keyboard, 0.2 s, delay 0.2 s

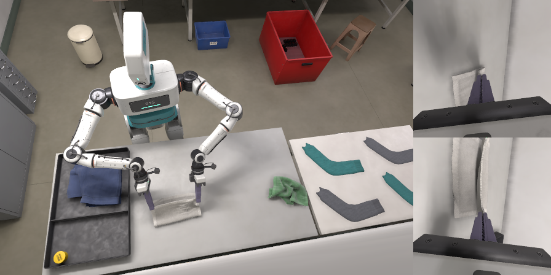R -203 1350 260, 25 72 -65, 6 -68 -73, 2. L 43 1353 304, 5 72 -69, 25 -68 -69, 3. Base. Camera 1429, 6 89 45, 100 -7 0

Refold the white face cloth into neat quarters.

R> a3 f12 w10 k1 x2 L> a2 f12 w9 k1 x1
